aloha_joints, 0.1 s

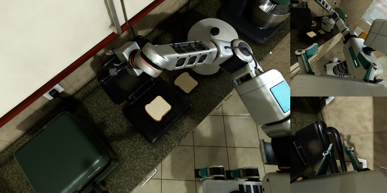R joints 117 60 -89 83 -155 105 -63, 694 -604 362, 62 -46 -64, 45 -46 76, 38. L joints 90 19 -23 89 -94 124 -47, 390 73 510, -38 -82 -44, -92 32 21, 144. Torso joints 282. Camera 507 -191 989, 8 -37 -93, -100 -4 -8
[1.579, 0.340, -0.403, 1.555, -1.644, 2.157, -0.827, 1.00, 2.044, 1.047, -1.551, 1.456, -2.713, 1.827, -1.098, 0.27, 0.282]

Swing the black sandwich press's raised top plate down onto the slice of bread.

[1.579, 0.340, -0.403, 1.555, -1.644, 2.157, -0.828, 1.00, 2.043, 1.051, -1.551, 1.458, -2.708, 1.820, -1.099, 0.27, 0.282]
